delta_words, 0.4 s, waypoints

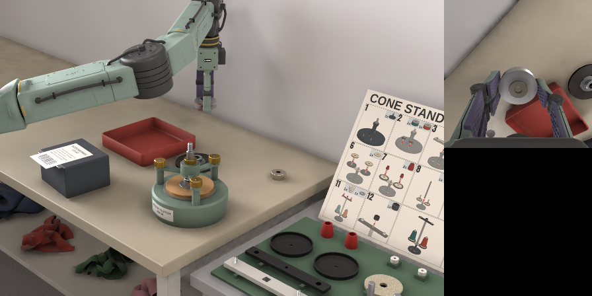R -27 678 1772, 0 100 0, 10 0 -100, 56. Base. Camera 1571, 1 42 91, 100 -2 0

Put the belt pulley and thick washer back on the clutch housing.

R left 3 up 94 near 36 ccw 11 close 8 B500500500
